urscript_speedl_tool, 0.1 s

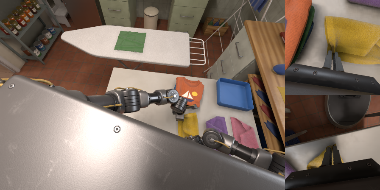R 252 823 52, 1 100 6, -99 0 15, 7. L 263 822 238, 31 95 -4, -15 0 -99, 7. Base. Camera 1619, 0 90 44, 100 0 0

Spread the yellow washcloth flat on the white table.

speedl(in_tool([0.000, 0.000, 0.000, 0.00, 0.00, 0.00]), a=5) # right
rq_move(237) # right
speedl(in_tool([-0.001, 0.014, 0.001, 0.00, 0.00, 0.00]), a=5) # left
rq_move(239) # left
set_base([0.000, 0.000, 0.00])
